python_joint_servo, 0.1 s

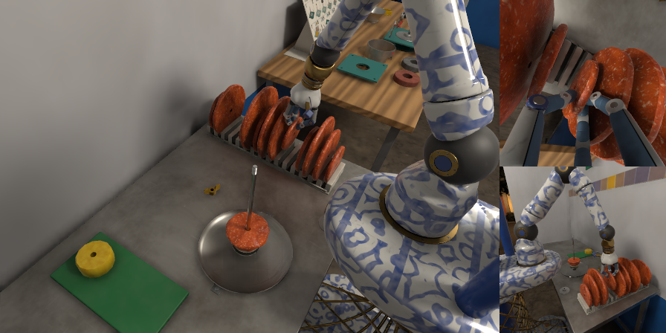R joints 23 34 -12 117 31 24 -59, 447 -221 157, 18 0 -98, 98 -2 18, 5, tips 0 -18 146, 5 4 146, -6 4 146. Torso joints 590. Base. Camera 173 558 767, 33 -62 -71, -85 -53 7
arm.servo_j([0.402, 0.602, -0.202, 2.040, 0.540, 0.411, -1.030])
arm.gripper.move(0.005)
arm.move_thumb(0.000, -0.018, 0.146)
arm.move_index(0.005, 0.004, 0.146)
arm.move_middle(-0.006, 0.004, 0.146)
torso.move(0.590)
base.move(0.000, 0.000, 0.000)

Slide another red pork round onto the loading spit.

arm.servo_j([0.322, 0.496, -0.278, 2.046, 0.468, 0.513, -0.939])
arm.gripper.move(0.012)
arm.move_thumb(0.000, 0.002, 0.136)
arm.move_index(-0.018, -0.010, 0.127)
arm.move_middle(0.017, -0.010, 0.127)
